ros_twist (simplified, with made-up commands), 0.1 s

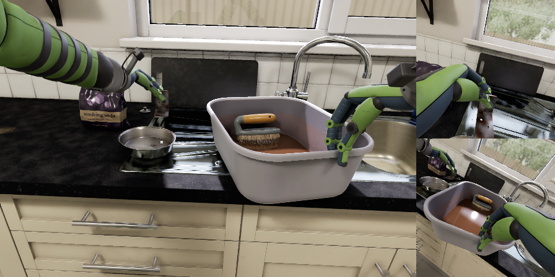R 590 -502 122, 15 17 -97, 97 18 18, 7, tips 15 27 147, 24 48 145, 6 50 144. L 908 -114 122, 49 -57 -66, -86 -44 -26, 0, tips 15 -33 146, 24 -46 144, 7 -48 144. Camera 164 -272 335, 91 2 -42, 4 -100 3

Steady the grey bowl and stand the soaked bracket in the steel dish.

right_twist: {linear: {x: -0.001, y: -0.001, z: 0.000}, angular: {x: 0.00, y: 0.00, z: 0.00}}
right_gripper: {position: 0.000}
right_thumb: {thumb_x: 0.000, thumb_y: 0.000, thumb_z: 0.000}
right_index: {index_x: 0.000, index_y: 0.000, index_z: 0.000}
right_middle: {middle_x: 0.000, middle_y: 0.000, middle_z: 0.000}
left_twist: {linear: {x: -0.180, y: 0.051, z: -0.017}, angular: {x: 0.00, y: 0.00, z: 0.00}}
left_gripper: {position: 0.000}
left_thumb: {thumb_x: 0.000, thumb_y: 0.000, thumb_z: 0.000}
left_index: {index_x: 0.000, index_y: 0.000, index_z: 0.000}
left_middle: {middle_x: 0.000, middle_y: 0.000, middle_z: 0.000}
